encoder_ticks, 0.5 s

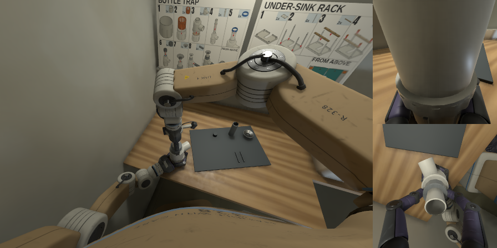R joints 96 -14 -108 69 -74 11 -9, 372 3 150, 0 0 -100, -100 -7 0, 41, tips 0 -29 145, 0 29 146. L joints 13 -1 -18 43 -46 23 68, 399 -37 26, 51 -86 -7, -86 -51 0, 1, tips 0 14 140, 0 -4 140. Torso joints 573. Base. Camera 93 -8 638, 63 -8 -77, -12 -99 0
3139,1885,821,2835,1209,2178,1942,41,0,-29,145,0,29,146,2197,2032,1838,2542,1527,2308,2821,1,0,14,140,0,-4,140,573,0,0,2048

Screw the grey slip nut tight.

3143,1884,807,2841,1223,2187,2151,26,0,3,132,0,-17,123,2203,2034,1834,2530,1525,2317,2822,0,0,-6,129,0,10,135,574,0,0,2048
